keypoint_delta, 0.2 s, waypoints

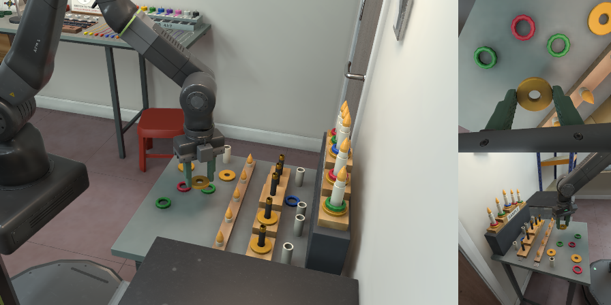R -51 592 792, 0 100 0, 90 0 43, 46. Base. Camera 680, 2 54 84, 100 -4 0

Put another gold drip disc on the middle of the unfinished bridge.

R620450490504500502496500498 B500500500
